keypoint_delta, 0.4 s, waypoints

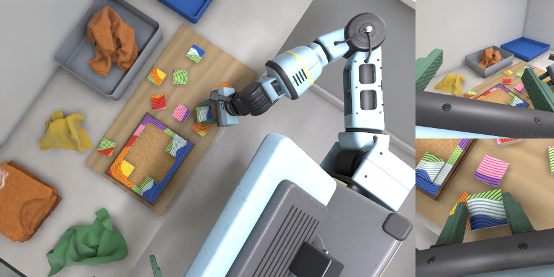R -6 917 141, -67 74 -8, -11 0 99, 49. L -167 593 -235, -29 7 95, 93 25 27, 110. Base. Camera 993, 1 100 6, 100 -1 0

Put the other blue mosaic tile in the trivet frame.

R411503357479501584539500567 L500500500 B500500500
